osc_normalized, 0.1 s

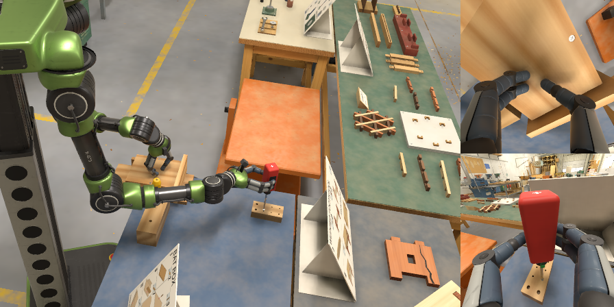R 705 -201 979, 98 -8 -16, -8 -100 3, 35, tips 0 -23 142, 12 30 147, -12 29 147. L 354 37 874, 0 -1 -100, 93 36 -1, 16, tips 0 14 141, 12 -19 143, -12 -20 143. Base. Camera 104 -1306 2108, 29 72 -64, 95 -30 9

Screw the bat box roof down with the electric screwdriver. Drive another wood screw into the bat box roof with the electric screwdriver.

[-0.002, 0.000, -0.007, 0.000, 0.000, 0.000, 0.68, 0.000, 0.000, 0.000, 0.000, 0.000, 0.000, 0.000, 0.000, 0.000, 0.000, 0.000, 0.000, 0.000, 0.000, 0.000, 0.49, 0.000, 0.000, 0.000, 0.000, 0.000, 0.000, 0.000, 0.000, 0.000, 0.000, 0.000, 0.000]
